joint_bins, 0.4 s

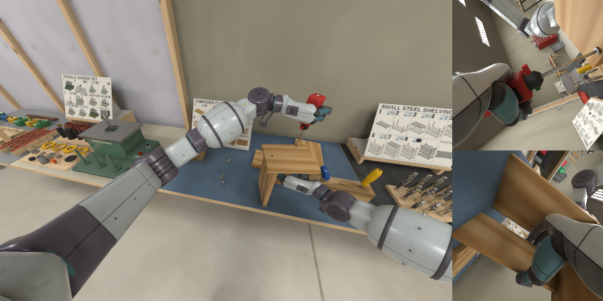R joints 74 60 -82 107 62 19 -90, 747 -150 924, 97 23 1, -23 97 -1, 73, tips 21 10 153, 29 104 155, 6 104 155. L joints 85 17 -53 81 -50 48 33, 796 -229 1184, 53 -85 -5, 84 53 -12, 0, tips 13 -57 141, 27 -38 131, 8 -44 97. Torso joints 473. Base. Head 13 41. Camera 202 19 1442, 74 17 -65, 22 -98 0

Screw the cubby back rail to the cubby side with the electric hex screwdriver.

128 128 128 128 128 128 128 126 128 128 128 128 128 128 128 128 128 128 128 128 128 128 128 128 0 128 128 128 128 128 128 128 128 128 128 128 128 128 128 128
